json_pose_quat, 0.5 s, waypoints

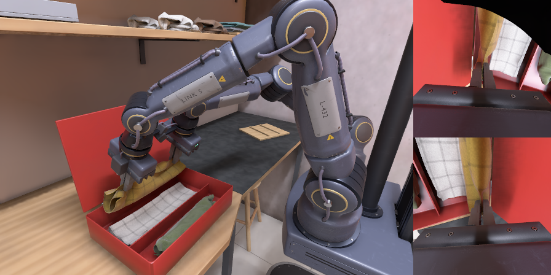R 497 248 134, 40 -14 -91, 92 5 40, 4. L 496 429 135, 41 -3 -91, -91 -1 -41, 2. Base. Camera 56 736 471, 51 -77 -38, -83 -56 2
{"right": {"position": [0.497, 0.248, 0.134], "rotation": [0.196, 0.683, 0.697, 0.095], "gripper": 0.004}, "left": {"position": [0.496, 0.429, 0.135], "rotation": [0.135, -0.691, 0.692, -0.158], "gripper": 0.002}, "base": [0.000, 0.000, 0.000]}

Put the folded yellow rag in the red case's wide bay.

{"right": {"position": [0.502, 0.249, 0.122], "rotation": [0.196, 0.683, 0.697, 0.096], "gripper": 0.000}, "left": {"position": [0.501, 0.429, 0.122], "rotation": [0.135, -0.691, 0.692, -0.159], "gripper": 0.000}}
